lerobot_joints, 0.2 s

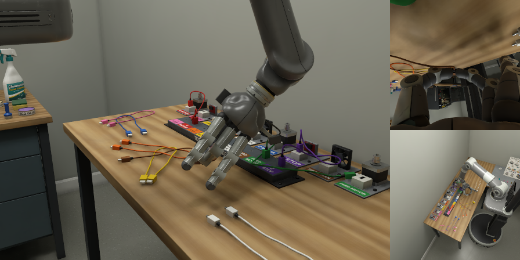R joints 21 67 -6 93 -11 72 80, 388 -145 54, -57 32 -75, -63 -76 16, 4, tips 0 -17 158, 30 106 171, 0 11 161, -30 105 172. Torso joints 969. Base. Camera -84 -749 378, 57 76 -31, 80 -60 -1
{"j1.pos": 20.8, "j2.pos": 67.4, "j3.pos": -6.1, "j4.pos": 93.4, "j5.pos": -10.6, "j6.pos": 71.9, "j7.pos": 80.4, "grip.pos": 3, "thumb_x.pos": 0.0, "thumb_y.pos": -16.6, "thumb_z.pos": 158.3, "index_x.pos": 30.3, "index_y.pos": 105.6, "index_z.pos": 171.1, "middle_x.pos": 0.0, "middle_y.pos": 11.0, "middle_z.pos": 160.9, "ring_x.pos": -30.3, "ring_y.pos": 104.8, "ring_z.pos": 171.5, "t1.pos": 969.4, "forward.pos": 0.0, "left.pos": 0.0, "turn_left.pos": 0.0}

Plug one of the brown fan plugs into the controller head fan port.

{"j1.pos": 20.8, "j2.pos": 67.4, "j3.pos": -6.1, "j4.pos": 93.2, "j5.pos": -10.7, "j6.pos": 72.2, "j7.pos": 80.3, "grip.pos": 0, "thumb_x.pos": 0.0, "thumb_y.pos": -10.5, "thumb_z.pos": 155.0, "index_x.pos": 30.3, "index_y.pos": 99.7, "index_z.pos": 174.7, "middle_x.pos": 0.0, "middle_y.pos": 1.2, "middle_z.pos": 155.7, "ring_x.pos": -30.3, "ring_y.pos": 99.6, "ring_z.pos": 174.4, "t1.pos": 969.4, "forward.pos": 0.0, "left.pos": 0.0, "turn_left.pos": 0.0}
